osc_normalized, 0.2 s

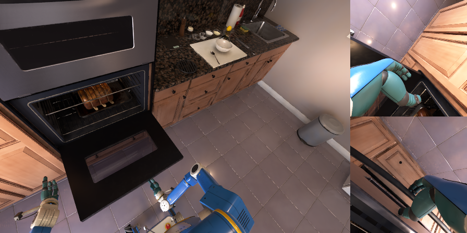R 466 -82 595, 86 11 50, 50 6 -86, 46, tips 15 21 124, 21 84 125, 5 78 125. L 657 389 850, 99 -13 -4, 3 -7 100, 57, tips 15 -11 124, 21 -82 125, 4 -83 125. Base. Camera 228 88 1779, 39 -43 -81, -56 -81 16

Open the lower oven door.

[-0.061, -0.001, -0.021, 0.000, 0.000, 0.000, -0.19, 0.004, -0.012, -0.002, 0.000, -0.017, 0.001, 0.000, 0.009, -0.003, 0.032, -0.072, -0.023, 0.055, 0.020, -0.004, -0.19, 0.000, 0.000, 0.000, 0.000, 0.000, 0.000, 0.000, 0.000, 0.000, 0.000, 0.000, 0.000]
